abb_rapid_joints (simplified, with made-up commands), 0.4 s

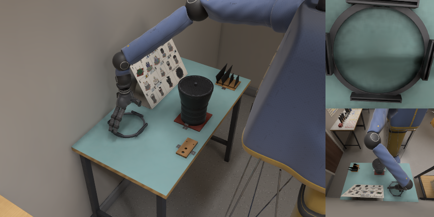R joints 78 17 -115 68 -59 -1 53, 852 -98 814, 0 1 -100, 1 100 1, 152, tips 0 -119 157, 15 118 160, -15 118 160. Torso joints 920. Base. Camera -36 996 2070, 40 -65 -65, -85 -52 0
MoveAbsJ [77.8,17.4,-114.9,68.1,-59.1,-0.7,53.4], v10, fine, tool0;
g_MoveTo 152.3;
Set_thumb [0.0,-118.6,156.7];
Set_index [15.2,118.2,160.3];
Set_middle [-15.2,118.4,160.2];
Set_torso [920.0];
Set_base [0.0,0.0,0.0];

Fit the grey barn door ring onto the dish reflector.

MoveAbsJ [76.7,16.9,-115.2,66.9,-58.3,-1.3,52.9], v50, fine, tool0;
Set_thumb [0.0,-118.9,156.8];
Set_index [15.2,118.5,160.4];
Set_middle [-15.2,118.4,160.3];
